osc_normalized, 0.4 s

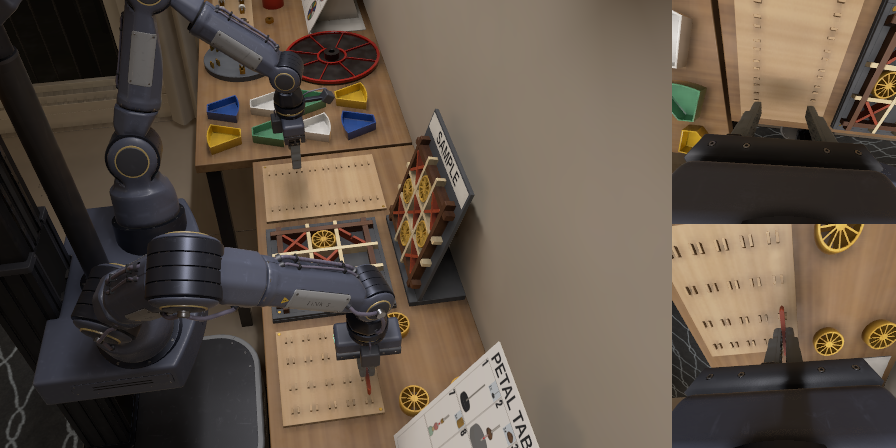R 478 -292 59, 0 1 -100, 100 -2 0, 5. L 401 273 112, 0 0 -100, 4 -100 0, 64. Base. Camera 372 -904 1073, 7 69 -72, 99 -13 -3

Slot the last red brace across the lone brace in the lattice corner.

[0.037, 0.500, 0.073, -0.004, -0.003, -0.254, 0.99, 0.001, 0.002, -0.001, 0.000, 0.000, 0.000, -0.16, 0.000, 0.000, 0.000]
